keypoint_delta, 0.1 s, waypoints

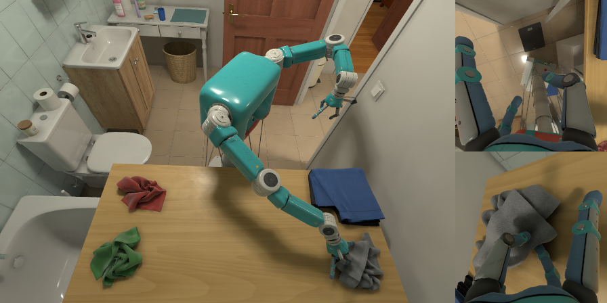R 535 1010 147, 50 71 -50, -50 71 50, 11, tips 0 -10 124, 93 0 112, 0 14 123, -94 0 111. L 560 820 825, 0 100 0, 47 0 -88, 50, tips 0 32 123, 96 0 108, 0 -32 123, -96 0 108. Base. Camera 1881, 4 82 57, 100 -4 0

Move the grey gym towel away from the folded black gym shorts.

R499500500495507506506491495t500507499i503500497m500494500r498500497 L500501499t500500499i500500500m500500500r500500500 B500500500
